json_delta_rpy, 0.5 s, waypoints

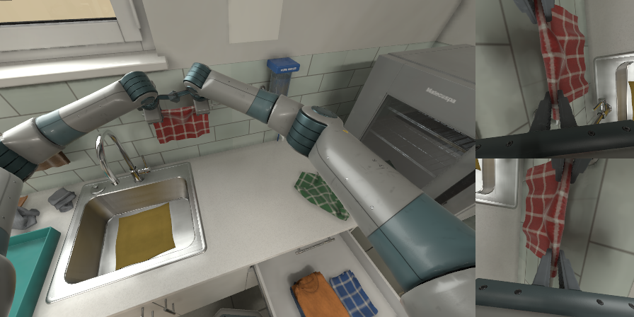R 829 206 1270, 66 24 -71, 67 24 70, 14. L 775 358 1266, 66 24 -71, -66 -25 -71, 14. Base. Head 3 45. Camera 141 8 1668, 70 4 -71, 5 -100 0

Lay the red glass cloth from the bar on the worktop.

{"right": {"position": {"x": -6.1, "y": -2.8, "z": 6.8}, "rotation": {"roll": 0.5, "pitch": -0.4, "yaw": 0.0}, "grip": 0.09}, "left": {"position": {"x": -8.0, "y": -3.0, "z": 8.3}, "rotation": {"roll": 0.0, "pitch": 0.1, "yaw": -0.4}, "grip": 0.10}, "base": {"forward": 0.0, "left": -0.1, "turn_left": 0.0}}
